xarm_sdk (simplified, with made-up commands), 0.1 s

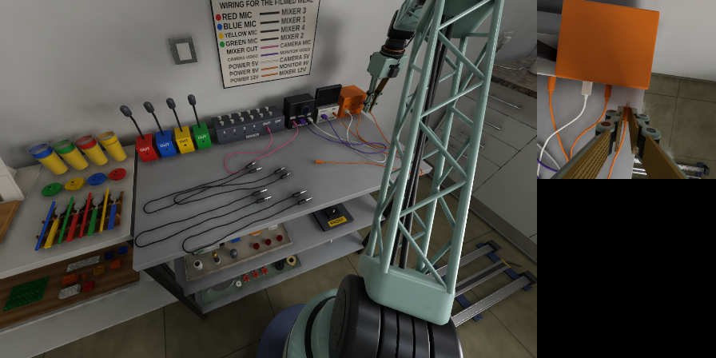R 773 -638 71, 5 1 -100, -1 -100 -1, 11. Base. Head -22 47. Camera 54 180 607, 63 -25 -74, -37 -93 0
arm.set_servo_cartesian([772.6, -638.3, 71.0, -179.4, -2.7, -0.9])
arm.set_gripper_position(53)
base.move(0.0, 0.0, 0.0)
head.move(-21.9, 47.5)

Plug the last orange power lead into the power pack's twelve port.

arm.set_servo_cartesian([783.9, -638.1, 61.3, -179.9, -3.4, -0.8])
arm.set_gripper_position(27)
